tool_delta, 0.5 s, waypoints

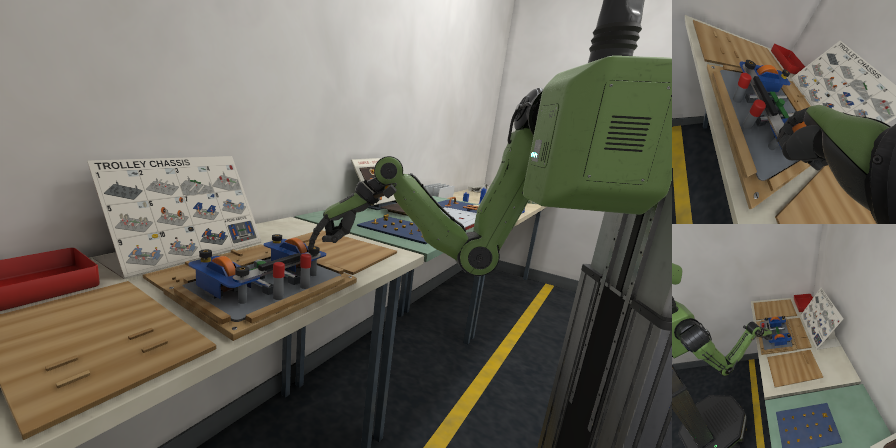R 20 287 853, -3 100 -1, -100 -3 1, 0, tips 33 78 94, 26 111 121, 5 40 64, -10 37 59. Base. Camera 383, 2 26 97, 100 -6 0

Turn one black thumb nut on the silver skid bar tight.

R474487506503497507500t500501500i503496502m500500500r500500500 B500500501
